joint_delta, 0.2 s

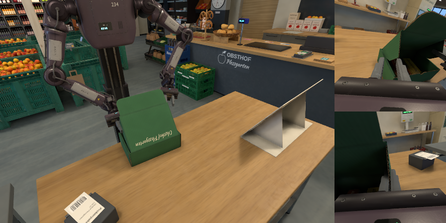R joints 13 24 -88 74 77 -15 -137, 475 -120 925, 99 -4 -10, -4 -100 -3, 2. L joints 16 56 -96 96 58 4 -120, 403 177 940, 88 -44 -20, -40 -89 19, 28. Torso joints 906. Base. Camera 1169 -240 1427, -75 39 -53, 49 87 -5

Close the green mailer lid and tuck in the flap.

R500501500500497500505498 L546587505558375519638500 B500500500
